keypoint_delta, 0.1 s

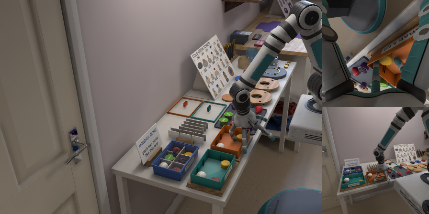R 357 944 1449, 24 96 13, -78 11 62, 122, tips 0 -119 127, 112 -36 129, 37 52 147, -13 22 156, -112 -36 129. Base. Camera 988, -3 47 88, 100 6 0

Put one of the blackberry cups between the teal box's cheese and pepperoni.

R500500500496500503503499497t500500500i500500500m499497500r501500500l500500500 B500500500
